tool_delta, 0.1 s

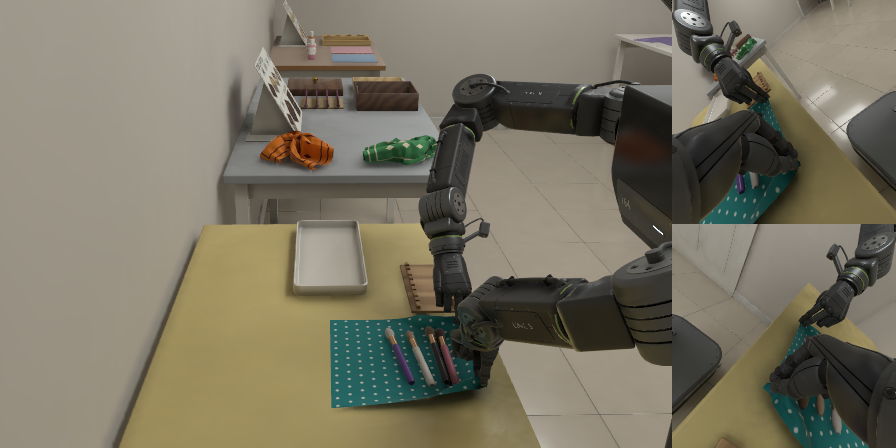R 227 632 1062, 7 100 0, 3 -1 -100, 0, tips 14 32 106, 21 39 105, 6 40 106, -8 36 48, -19 35 43. L 233 632 888, 7 100 1, 3 0 -100, 0, tips 13 -30 106, 20 -39 105, 7 -40 107, -9 -36 48, -18 -35 44. Base. Camera 663, 0 39 92, 100 -1 0

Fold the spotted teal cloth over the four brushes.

R481499488501509500500t500513496i497494497m498494497r500500500l501499500 L481502489500510500501t500486496i499503499m498507496r500501499l500500500 B500500500
